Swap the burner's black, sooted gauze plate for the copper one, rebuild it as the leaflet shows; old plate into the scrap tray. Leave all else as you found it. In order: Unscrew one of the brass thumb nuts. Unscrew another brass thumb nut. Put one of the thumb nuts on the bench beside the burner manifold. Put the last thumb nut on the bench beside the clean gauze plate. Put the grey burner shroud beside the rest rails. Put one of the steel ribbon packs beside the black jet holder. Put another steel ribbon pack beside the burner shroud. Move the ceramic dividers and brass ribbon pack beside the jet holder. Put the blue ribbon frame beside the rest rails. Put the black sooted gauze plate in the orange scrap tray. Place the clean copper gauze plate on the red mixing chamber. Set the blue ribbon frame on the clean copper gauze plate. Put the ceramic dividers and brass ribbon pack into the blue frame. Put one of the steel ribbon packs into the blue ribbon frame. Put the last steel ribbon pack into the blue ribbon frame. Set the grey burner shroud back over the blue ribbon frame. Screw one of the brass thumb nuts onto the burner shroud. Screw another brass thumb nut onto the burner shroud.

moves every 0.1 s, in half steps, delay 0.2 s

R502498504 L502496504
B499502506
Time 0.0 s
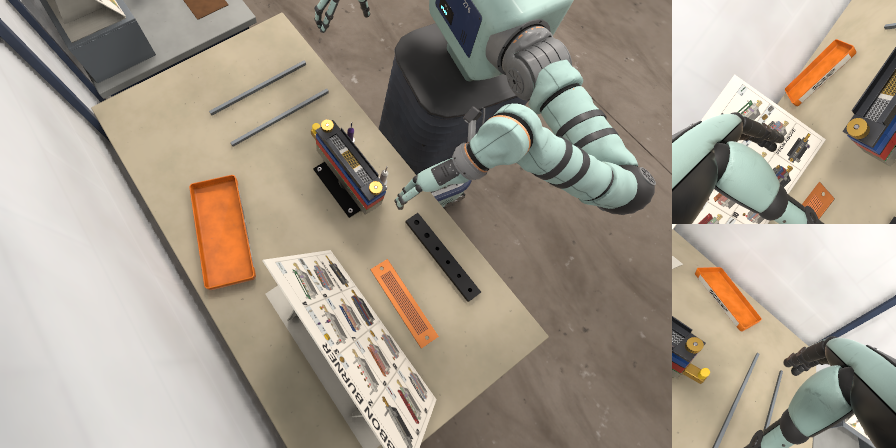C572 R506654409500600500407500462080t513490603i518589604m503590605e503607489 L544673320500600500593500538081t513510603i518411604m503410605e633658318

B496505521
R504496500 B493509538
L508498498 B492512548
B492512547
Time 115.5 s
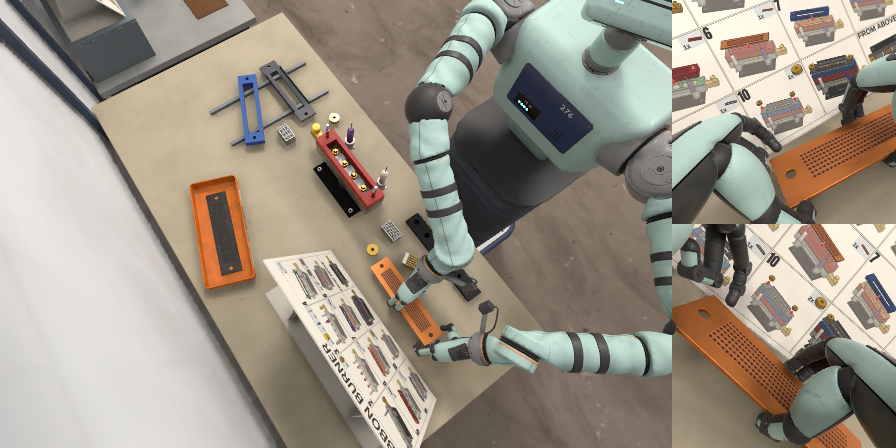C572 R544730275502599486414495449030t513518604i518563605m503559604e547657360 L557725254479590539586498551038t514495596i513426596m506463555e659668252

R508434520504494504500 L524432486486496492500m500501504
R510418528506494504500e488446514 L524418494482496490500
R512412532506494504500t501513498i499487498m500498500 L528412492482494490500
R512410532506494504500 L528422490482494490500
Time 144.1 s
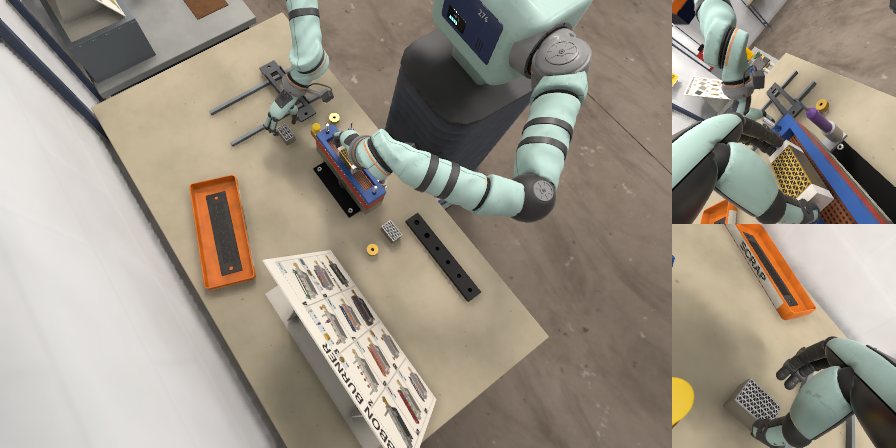C572 R468722388500600500418500443044t513511604i518568605m504567606e485643468 L511698353500600502555501417059t512494605i518422607m503423605e592664315

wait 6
L504498502498498500500
L506502502498498498500
L504502502
L502502502
L502502502
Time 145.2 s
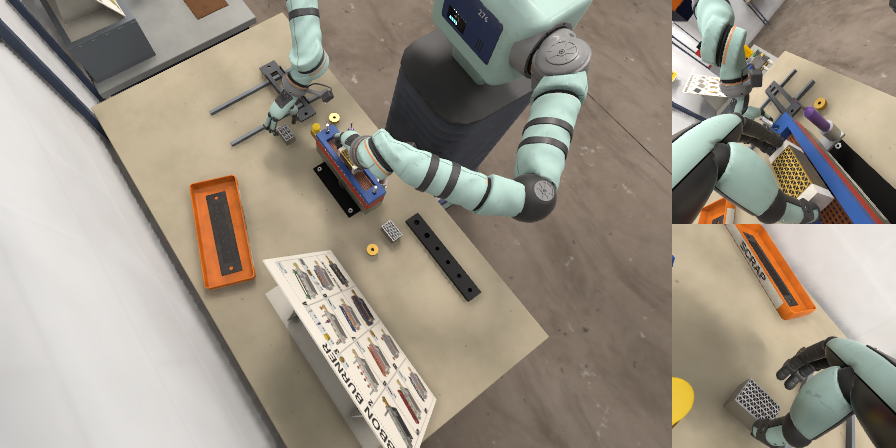C572 R468722388500600500418500443044t513511604i518568605m504567606e485643468 L512699353501600501556500417059t512494605i518422607m503423605e592664315

L502502502
hold
hold
hold
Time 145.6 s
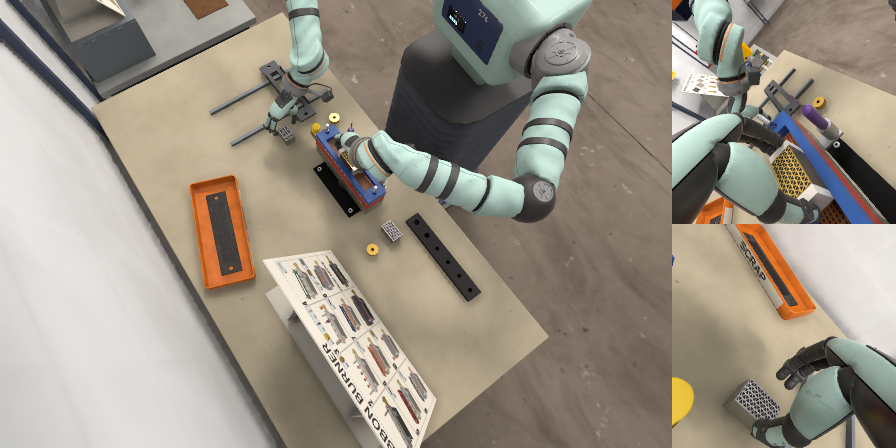C572 R468722388500600500418500443044t513511604i518568605m504567606e485643468 L512700353501600501556500417059t512494605i518422607m503423605e592664315

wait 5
Lt501482498
hold
hold
R502500502
R502514502 L502504502
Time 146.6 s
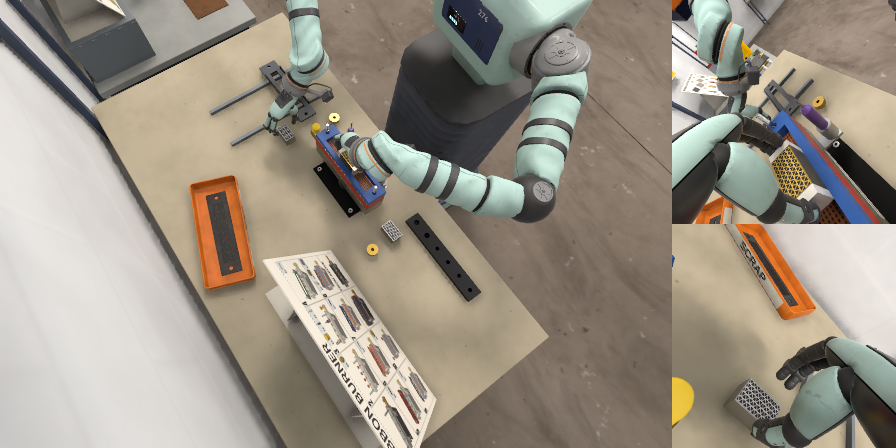C572 R468722388500600500418500443044t513511604i518568605m504567606e485643468 L512700353501600501556500417059t513494605i518422607m503423605e593664315

R502528500498498502500 L502514502
R502528500 L502512502
R502520502 L502506502i500507501
hold
